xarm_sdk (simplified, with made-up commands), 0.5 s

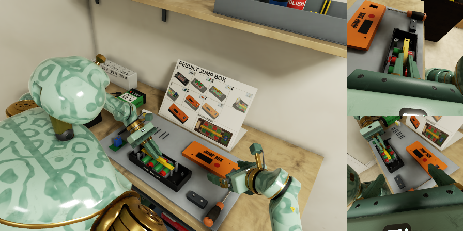R 452 -228 196, 24 78 -58, 95 -30 -1, 110. L 411 44 89, 7 -81 -59, -99 -10 1, 11. Base. Camera -56 -440 804, 59 52 -61, 69 -72 5
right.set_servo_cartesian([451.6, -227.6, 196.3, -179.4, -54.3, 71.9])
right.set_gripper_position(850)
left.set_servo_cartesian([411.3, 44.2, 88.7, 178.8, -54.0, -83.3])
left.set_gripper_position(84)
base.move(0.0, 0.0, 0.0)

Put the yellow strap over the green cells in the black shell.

right.set_servo_cartesian([451.6, -227.5, 196.2, -179.4, -54.3, 71.9])
left.set_servo_cartesian([412.1, 46.6, 87.5, 178.9, -54.7, -82.8])
left.set_gripper_position(53)
base.move(0.1, 0.0, 0.0)
